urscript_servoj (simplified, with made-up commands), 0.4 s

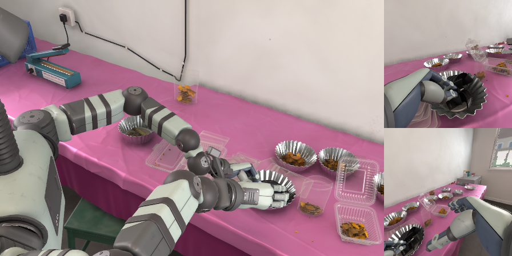R joints 132 38 61 112 41 27 26, 601 -89 238, 46 65 -61, 86 -50 11, 81, tips 13 -10 103, 18 88 104, 3 89 105, -11 90 102. L joints 90 30 79 90 35 50 2, 674 83 54, 54 -49 -68, -76 -64 -14, 0, tips 14 -34 105, 20 -44 106, 3 -43 105, -11 -43 103. Torso joints 561. Camera 308 -646 843, 18 79 -59, 98 -21 1
right: servoj([2.3020, 0.6594, 1.0590, 1.9510, 0.7167, 0.4669, 0.4530])
right: rq_move(0)
right: set_thumb([0.013, -0.010, 0.103])
right: set_index([0.018, 0.088, 0.104])
right: set_middle([0.003, 0.089, 0.105])
right: set_ring([-0.011, 0.090, 0.102])
left: servoj([1.5700, 0.5166, 1.3857, 1.5708, 0.6157, 0.8748, 0.0426])
left: rq_move(255)
left: set_thumb([0.014, -0.034, 0.105])
left: set_index([0.020, -0.044, 0.106])
left: set_middle([0.003, -0.043, 0.105])
left: set_ring([-0.011, -0.043, 0.103])
set_torso([0.561])

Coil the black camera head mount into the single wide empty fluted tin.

right: set_thumb([0.013, -0.011, 0.103])
right: set_index([0.018, 0.089, 0.105])
left: servoj([1.5697, 0.5161, 1.3850, 1.5708, 0.6146, 0.8756, 0.0421])
left: rq_move(151)
left: set_thumb([0.013, -0.017, 0.104])
left: set_index([0.017, -0.061, 0.105])
left: set_middle([0.003, -0.061, 0.105])
left: set_ring([-0.010, -0.061, 0.103])
